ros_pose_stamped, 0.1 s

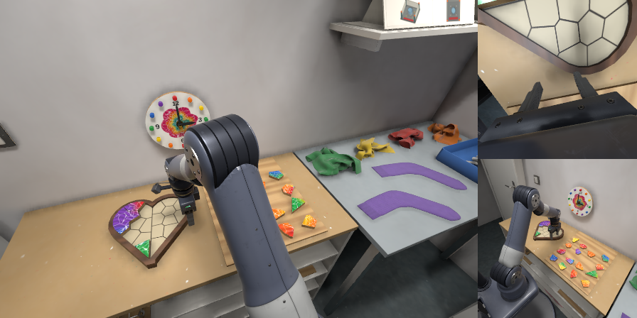R 531 133 70, -1 2 -100, 100 4 0, 65. Base. Camera 22 125 709, 73 -26 -63, -34 -94 0
pose: {position: {x: 0.5315, y: 0.1335, z: 0.0704}, orientation: {x: -0.692, y: -0.722, z: -0.005, w: 0.008}}
gripper: {position: 0.0648}
base: {forward: 0.0000, left: 0.0000, turn_left: 0.000}

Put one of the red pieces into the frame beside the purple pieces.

pose: {position: {x: 0.5079, y: 0.0785, z: 0.0705}, orientation: {x: -0.605, y: -0.796, z: 0.002, w: 0.004}}
base: {forward: 0.0000, left: -0.0001, turn_left: 0.000}
